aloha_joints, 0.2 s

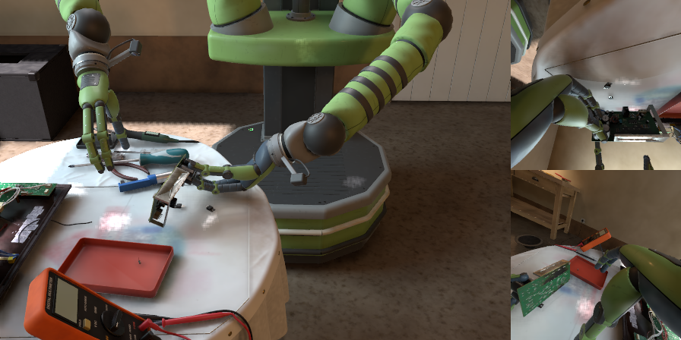R joints 57 58 61 96 -110 23 55, 763 -349 122, 24 22 -95, 97 4 25, 118, tips 15 -28 141, 23 110 144, 6 110 144. L joints 9 92 48 54 -8 46 115, 744 -205 71, 19 -97 11, 41 19 89, 27, tips 14 -20 147, 21 -59 145, 7 -65 142. Torso joints 276. Camera 1600 -34 604, -85 -6 -52, -6 100 -2
[0.161, 1.605, 0.835, 0.946, -0.138, 0.804, 1.998, 0.23, 0.014, -0.020, 0.147, 0.021, -0.059, 0.145, 0.007, -0.065, 0.142, 0.994, 1.008, 1.062, 1.673, -1.912, 0.398, 0.963, 1.00, 0.015, -0.028, 0.141, 0.023, 0.110, 0.144, 0.006, 0.110, 0.144, 0.276]

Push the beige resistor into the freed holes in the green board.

[0.159, 1.609, 0.837, 0.933, -0.129, 0.824, 2.011, 0.10, 0.017, -0.046, 0.146, 0.019, -0.039, 0.136, 0.007, -0.059, 0.140, 0.994, 1.008, 1.062, 1.673, -1.912, 0.398, 0.963, 1.00, 0.015, -0.028, 0.141, 0.023, 0.111, 0.144, 0.006, 0.111, 0.144, 0.276]
